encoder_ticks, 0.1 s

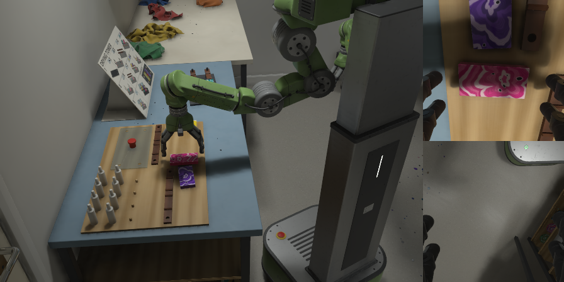R joints 24 -39 63 94 105 165 -9, 337 -310 22, 0 0 -100, 0 100 0, 126, tips 18 -74 147, 18 74 147, -18 74 147, -18 -74 147. L joints 70 -31 89 55 119 149 -64, 210 544 63, 0 0 -100, 39 92 0, 114, tips 18 66 147, 18 -65 147, -18 -65 147, -18 65 147. Torso joints 665. Base. Camera -830 936 887, 73 -35 -58, -47 -88 -5
2319,1603,2765,3122,3240,3925,1945,126,18,-74,147,18,74,147,-18,74,147,-18,-74,147,2840,1694,3062,2675,3400,3747,1320,114,18,66,147,18,-65,147,-18,-65,147,-18,65,147,665,0,0,2048

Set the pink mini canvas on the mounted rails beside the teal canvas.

2319,1603,2765,3121,3240,3926,1945,126,18,-74,147,18,74,147,-18,74,147,-18,-74,147,2838,1696,3050,2681,3407,3739,1323,114,18,65,147,18,-64,147,-18,-65,147,-18,65,147,665,0,0,2048
